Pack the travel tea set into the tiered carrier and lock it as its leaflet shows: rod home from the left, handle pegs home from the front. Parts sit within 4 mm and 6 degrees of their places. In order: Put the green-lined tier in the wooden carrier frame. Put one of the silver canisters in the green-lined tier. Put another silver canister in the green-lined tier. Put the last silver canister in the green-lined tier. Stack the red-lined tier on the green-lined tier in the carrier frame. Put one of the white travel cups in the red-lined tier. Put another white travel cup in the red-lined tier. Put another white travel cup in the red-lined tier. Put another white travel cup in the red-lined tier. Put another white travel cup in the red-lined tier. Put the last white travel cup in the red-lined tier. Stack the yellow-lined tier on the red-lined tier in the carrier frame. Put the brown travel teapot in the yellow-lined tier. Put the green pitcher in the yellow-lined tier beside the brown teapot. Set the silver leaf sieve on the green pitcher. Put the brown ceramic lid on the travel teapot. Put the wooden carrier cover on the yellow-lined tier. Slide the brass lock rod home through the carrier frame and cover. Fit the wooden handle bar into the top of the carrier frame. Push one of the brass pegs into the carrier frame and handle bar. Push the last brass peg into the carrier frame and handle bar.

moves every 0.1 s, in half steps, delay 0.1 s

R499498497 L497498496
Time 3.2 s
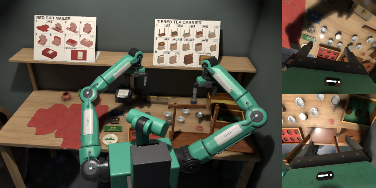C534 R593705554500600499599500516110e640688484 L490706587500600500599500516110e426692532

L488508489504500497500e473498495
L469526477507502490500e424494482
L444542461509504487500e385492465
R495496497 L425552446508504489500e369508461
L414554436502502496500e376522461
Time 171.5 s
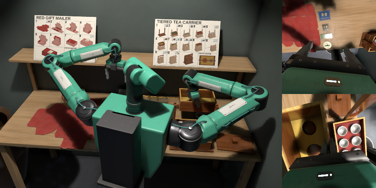C534 R588723553534594496491499400007e637666492 L463687571501600500594500465110e374657562

R472496553503492499500 B487498478
R471496555504490500500 B486498477
R472496557504490500500 B486499476
R472494557503490499500e463492553 B486499477
R470494556503490499500 B486498478
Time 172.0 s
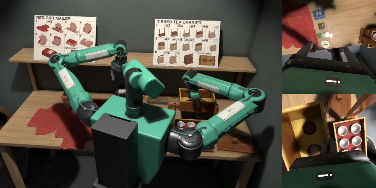C534 R588723553534594496491499400007e630665486 L472687565501600500590500457110e382657564

R470494556503492499500 B487498478
R474496552503492499500 B488499478
R476496549503492499500 B488499480
R477496542503492499500 B489498482
R478494536502494501500 B490498484
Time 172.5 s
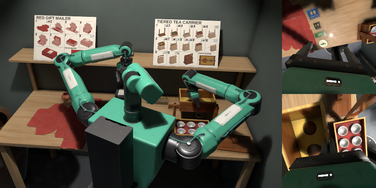C534 R588723553534594496491499400007e623665480 L479687559501600500587500451110e389657566

R483496532503494499500 B492499486
R486496526503496499500 B493500489
R489496521 B495500491
R493496512503498499500 B497499494
R498496504
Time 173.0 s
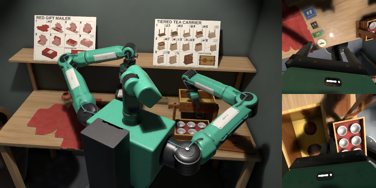C534 R588723553534594495490499400007e619665477 L482687556501600500585499447110e393657566

R500496500
hold
hold
hold
hold
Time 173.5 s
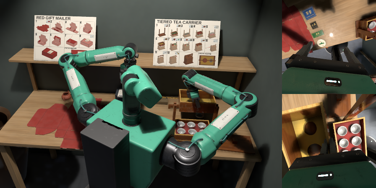C534 R588723553534594496490499400007e619665478 L483687556501600500585499447110e393657566

R489492478
R477488458502500501500
R468482445502498501500
R467482439501498503500
R469484447
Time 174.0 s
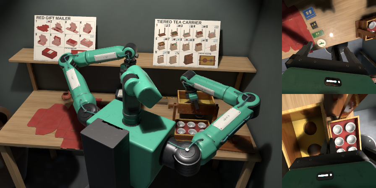C534 R582721543533594496491499400007e622663473 L483687556501600500585499447110e393657566

R478488461e502480488
R489492478502500501500e500482491
Re499492497
R499496497
hold
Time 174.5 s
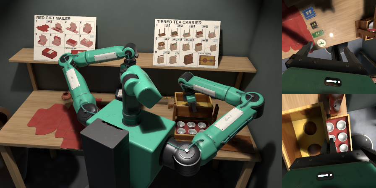C534 R579720538533594496491498400007e622660471 L483687556501600500585499447110e393657566

hold
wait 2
R497496489504504500500
R496496482504506500500
R495496479504506500500
R497496480
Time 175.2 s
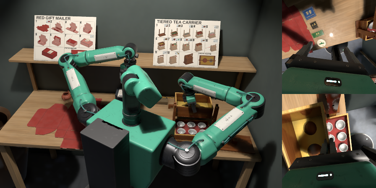C534 R578720535532594496488500401007e623660470 L483687556501600500585499447110e393657566

R500496484
R504496488
R503496490502498501500
R499496488503494499500
R497496485503494499500
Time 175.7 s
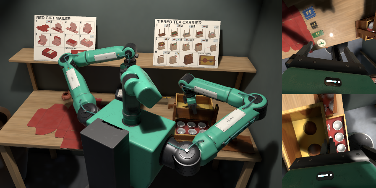C534 R579720532532595496489499401007e625660468 L483687556501600500585499447110e393657566

R498494483503496499500
R498494487
hold
hold
hold
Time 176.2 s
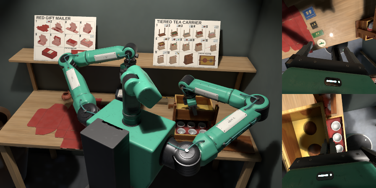C534 R578720530533595497491500400007e626660466 L483687556501600500585499447110e393657566

hold
R497496471
R496496444
R496496427502498501500
R495500429500498500500
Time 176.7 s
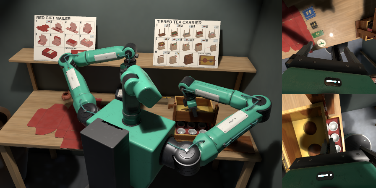C534 R578720522533594497492500400007e629660461 L483687556501600500585499447110e393657566

R495516438e515504472
R494532452e513512480
R495542470e508520493
R498540487e503522504
R497522496
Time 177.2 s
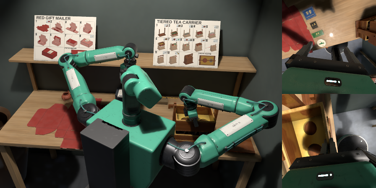C534 R577728510533594497492499400007e632664457 L483687556501600500585499447110e393657566

R498506499
hold
hold
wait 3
R497492496499500502500
R497490496496500503500
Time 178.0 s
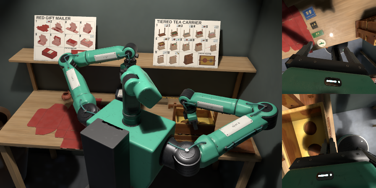C534 R577730510532595495492498400007e632664457 L483687556501600500585499447110e393657566

R497494496
R498502499
R502502501502500501500
R504500505
R504500502504500500500
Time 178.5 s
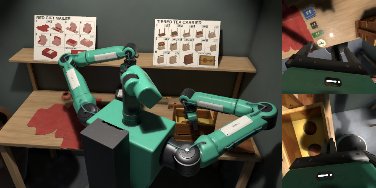C534 R577730510531595494492496400007e632665457 L483687556501600500585499447110e393657566

R499504497507500499500
R497504494506500497500
R495504493505500498500
hold
R497498496503500499500
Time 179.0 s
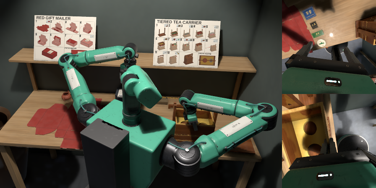C534 R577732510532595497492500400007e632666457 L483687556501600500585499447110e393657566

hold
R499496497
hold
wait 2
R499498497498500499523
hold
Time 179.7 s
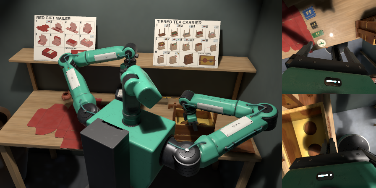C534 R577732510533594496491499400024e632666457 L483687556501600500585499447110e393657566

hold
hold
R501486498 L493508510503496499490
R501458498 L479524534507488495500
R500432491501502503500 L462540559512480490500
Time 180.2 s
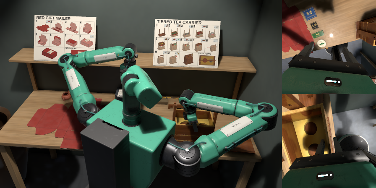C534 R577728510533594496492499400030e632664457 L481690560502600503587500450100e390659565

R498416478502506505500e503460465 L443552576515474490500
R500412454504516509500e510460444 L434560585517470489500
R502416428505526516500e523472415 L430562587519468490500
R505422410507530522500 L432560588519470490500
R506424401508532523500 L436560593522470489500
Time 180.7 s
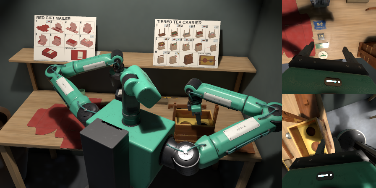C534 R577704494519598497472502404030e636655438 L463707585510597521597495477100e371674555

R505426403507534522500 L437560596524470490500
R503428406506534523500 L435562597525470491500
R501438419505528521500 L433564591525472491500
R502452437503522515500e500506423 L426564587524472493500
R501472460502514510500e497504455 L416562580523474494500
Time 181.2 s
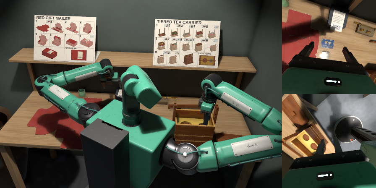C534 R578688473501600500449500414030e639657410 L444724610509590543599489502100e359684543

R501488482e499502481 L408560573521474495500
L401558565518476496500
L396554558515478497500
L392550553513478498500
L388546549512480499500e480512465
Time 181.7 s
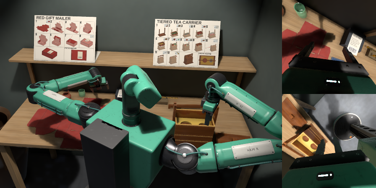C534 R578687472500600499448500415030e639657407 L420739625502583555597485520100e350688532

L385542545509482500500e483512468
L382536543507484499500e488510471
L381532540505484498500e489504478
L380530538503486499500e492504482
L379526535501490498500e495506488
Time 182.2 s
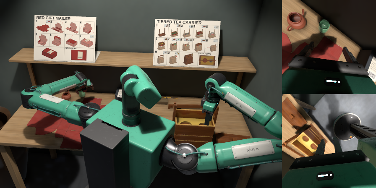C534 R578687472500600499448499415030e639657408 L388749637494581559593483533100e347690524

L379520535501492498500
L381516531499494497500
L380512529496494498500
L398508525496496498500
L423504520
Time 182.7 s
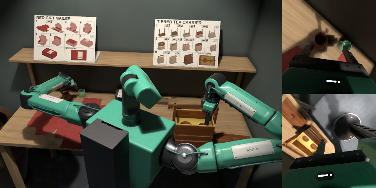C534 R577687472500600499448499415030e639657408 L354755647493582556590481539100e347690525

L456502510500498500500
L481498501
L496496498
hold
hold
hold
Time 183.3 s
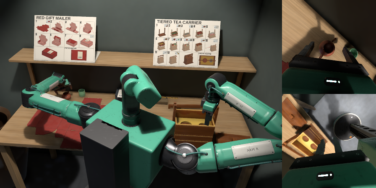C534 R578687472500600499448499415030e639657408 L350755648492582556590482539100e347690526

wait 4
R502498496 L502494496
hold
L502496496
R502500496
hold
L501498498498500499500
L504508497493500501500
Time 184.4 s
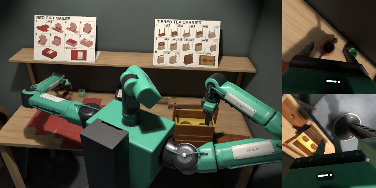C534 R578687472500600499448499415030e639657407 L351755648493583556590481539100e347690526

L506518497486500501500
L508522498481500501500
L508524498479500500500
L505522498481500501500
L504520497483500502500
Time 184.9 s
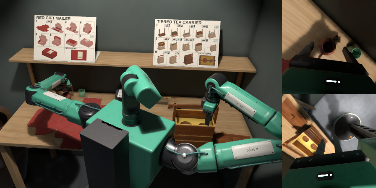C534 R578687472500600499448499415030e639657407 L352761648492590543590488542100e352689534

L502518496483500502500
L501516498483500502500
L499516497484500500500
L499516497486500501500
L501516498486500501500
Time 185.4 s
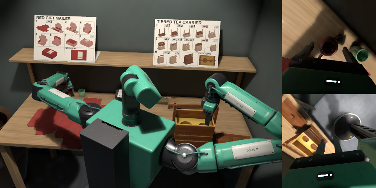C534 R578687472500600499448499415030e639657407 L352767648491595529590496543100e358688543

L502512496487500502500
L502506496493500501500
hold
L499496497
L499496497500500500465
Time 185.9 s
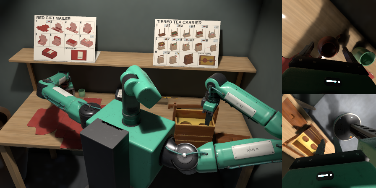C534 R578687472500600499448499415030e639657407 L353770647490597522590499543100e361689546

hold
hold
L501496498
hold
hold
L507470490502498501500
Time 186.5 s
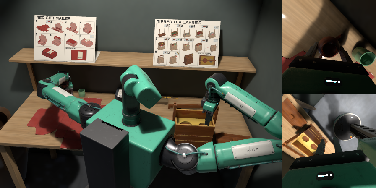C534 R578687472500600499448499415030e639657407 L352770648490597521590500543074e361689546

L517446477502496501500
L540452447500490500500
L567472418500484500500
L581486405500480500500
Re500500504 L584490402498480499500e467516444
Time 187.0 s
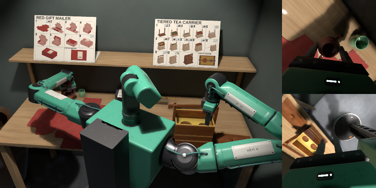C534 R578687472500600499448499415030e639657407 L365761632487597521585500552074e350689532

L590490405498478499500
L595488412500478500500
L599486421498480499500
L609484432498480499500
L616482444498478499500
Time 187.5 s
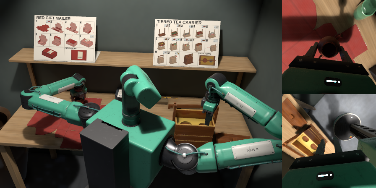C534 R578687472500600499448499415030e639657407 L394757609483597518572500569074e347690525

L620480453500478500500
L620480458500480500500
L621480461500480500500
L623478461498480499500
Re499500502 L622480463498480499500e563478581
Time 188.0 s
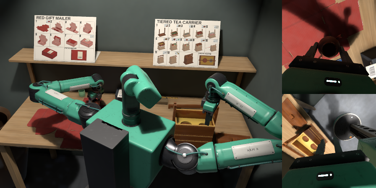C534 R578687472500600499448499415030e639657407 L426752599480597514557500582074e356687541

L619478464500480500500
L622476463502478501500
L621478461500480500500
L620476462500480500500
L618474466500480500500e599472569
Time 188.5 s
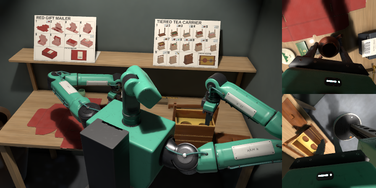C534 R578687472500600499448499415030e639657407 L455747590477597511542500591074e378681562

L616472465500480500500e609472563
L618466466501480498500e609470554
L620464467501480498500
L616460469500480500500
L614460470500480500500
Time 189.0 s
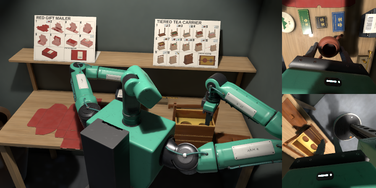C534 R578687472500600499448499415030e639657407 L490737581475597506522500598074e408674576

L614458470501480498500
L615458468501480498500e618474513
L616458469500480500500e620470505
L615458471500480500500
L615458471501480498500
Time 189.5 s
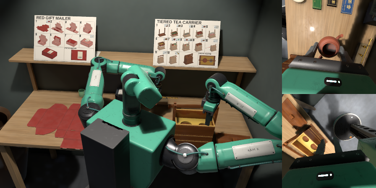C534 R578687472500600499448499415030e639657407 L522727573474597501503500600074e440667579

L616458469501478498500
L614458470501480498500
L615458468501480498500
L612458465501480498500e613480459
L608460456500478500500e611464446
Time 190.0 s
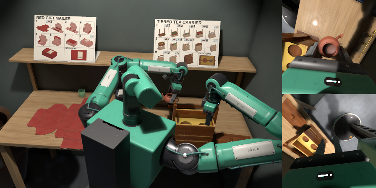C534 R578688472500600499448499415030e639657407 L553716565475597495483500599074e471662572

L591466436501478498500e597464446
L576472414503478499500e579476449
L549484392501478498500e557488462
L529494382501478498500
L515514388500480500500
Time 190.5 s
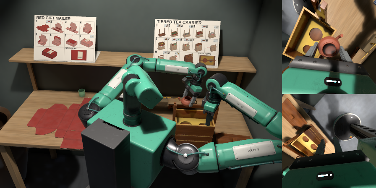C534 R578688472500600499448499415030e639657407 L569711541476597492465499594074e490655560

L508534404498484499500
L503560440
L499574477498496499500
L496572495
L496558498500500500500
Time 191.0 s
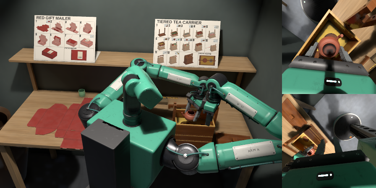C534 R578687472500600499448499415030e639657408 L571728528477597489457500591074e494662560

L496530498
L496508498
hold
hold
hold
hold
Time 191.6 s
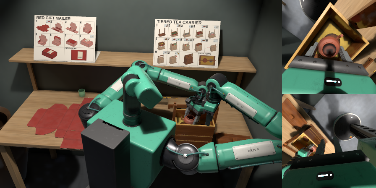C534 R578687472500600499448499415030e639657407 L571731528477597489458500591074e495665560

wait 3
L496498500
L495498502
L495498502
hold
hold
L486504501502500496500
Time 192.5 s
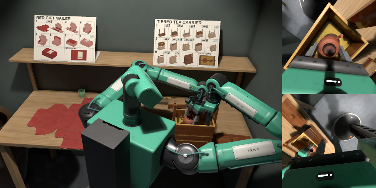C534 R578687472500600499448499415030e639657407 L570731528477597489458500591074e494665560

L475512505504502493500
L478518504
L488520501499500497500
L496522500
L498520499
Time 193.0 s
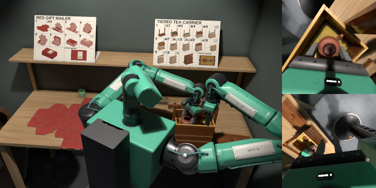C534 R578687472500600499448499415030e639657407 L567736529480598490458501591074e490666563

L496512498
hold
hold
L497500501500500500514
hold
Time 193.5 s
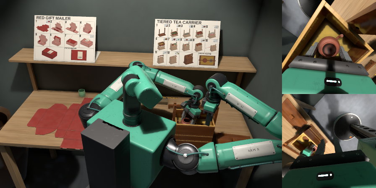C534 R578687472500600499448499415030e639657407 L567738528480597490458501591074e491667563

hold
L498498499
L498482499
L498454499
L496430500
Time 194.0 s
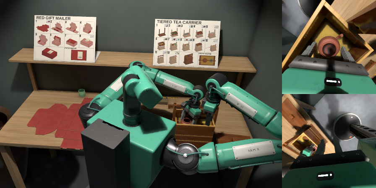C534 R578688472500600499448499415030e639657407 L567736529480597490458501591088e490665563

L496418500
L486418517502504501492e487458495
L472430548503512504500e473462504
L452452576502518505500
L436482595501524507500
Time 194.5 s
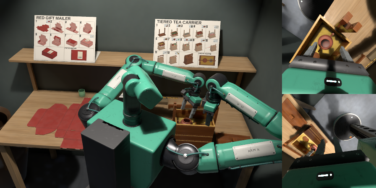C534 R578687472500600500448499415030e639657407 L563716536478597493463499593080e483655564

L420504602502526510500
L410518595503524511500
L403524584502524510500
L398528572502524510500
L392530569502524510500e418510526
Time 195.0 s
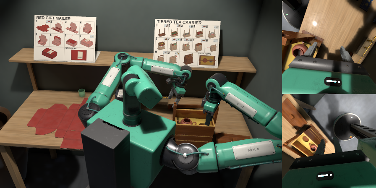C534 R578687472500600499448499415030e639657407 L538720562468595501488495599080e463658574

L390532566502522510500e413508522
L387532562502524508500e408512519
L386532559502524508500e406516515
L386530557501524507500e407514509
L387528555501526507500
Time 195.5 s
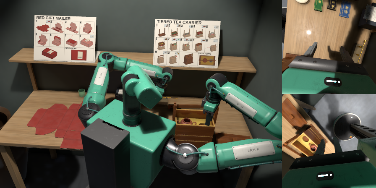C534 R578687472500600499448499415030e639657407 L508729579463592510511494599080e437661578

L385528554503526506500
L384528556505526507500
L386526557503526506500
L388524556503526506500e404516480
L387526558503524506500e405516474
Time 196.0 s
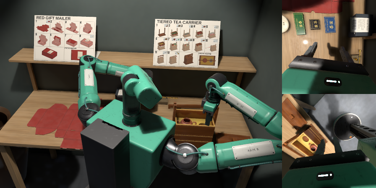C534 R578687472500600499448499415030e639657407 L481736593462590521533492594080e408666575

L389526559505524507500e407520470
L391528560503524506500e413524467
L392528562502524508500
L393528563503522506500
L395528564503520506500
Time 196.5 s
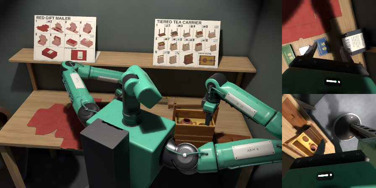C534 R578687472500600499448499415030e639657407 L449745611462586533555492583080e384673565

L394530566503518506500e433542460
L396530567503518506500
L398530568502518505500
L398528568502518505500
L400526569503518504500
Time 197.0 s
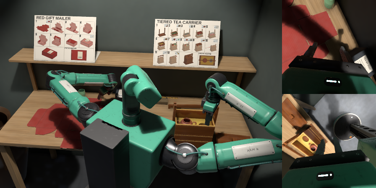C534 R578687472500600499448499415030e639657407 L423753628464584540568494573080e368682554

L400522571502518501500
L399516570500520500500
L400506571501522498500
L400496571503526495500
L406486570504530493500
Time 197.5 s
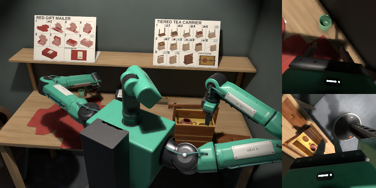C534 R578687472500600499448499415030e639657407 L396758647471584547581495559080e361686547

L418482560504528493500
L441480546504520493500
L465484527503512495500
L488490510
hold
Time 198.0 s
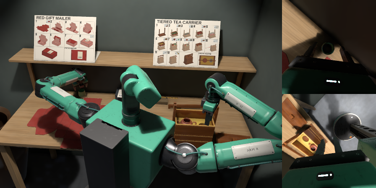C534 R578687472500600499448499415030e639657407 L379755660485584552590489543080e359686544

L503496499
hold
hold
hold
L501496498500502500500
hold
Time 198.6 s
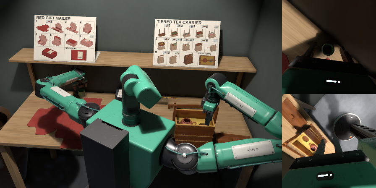C534 R578687472500600499448499415030e639657407 L379755660486584553590489542080e359686545

hold
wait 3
L505496496
hold
hold
hold
